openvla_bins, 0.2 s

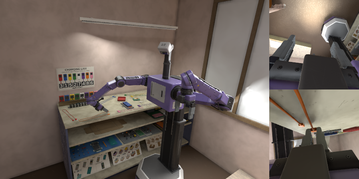R -293 217 1653, 61 51 61, -57 -27 78, 15. L 285 138 935, -4 95 30, -51 -28 81, 94. Base. Camera 753, 4 -95 -30

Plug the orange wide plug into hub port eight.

126 116 127 118 118 120 1 128 128 128 128 128 128 255 128 128 128
